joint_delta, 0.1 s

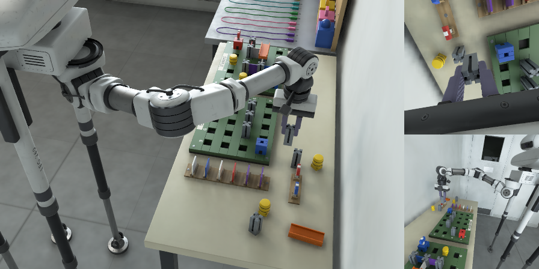R joints 36 106 -93 86 -75 89 -38, 804 75 964, 1 -1 -100, -100 4 -1, 23. Torso joints 607. Base. Camera 760 -872 1807, -16 71 -69, 98 22 0

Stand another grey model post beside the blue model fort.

R491504507571509488568477 B500500500
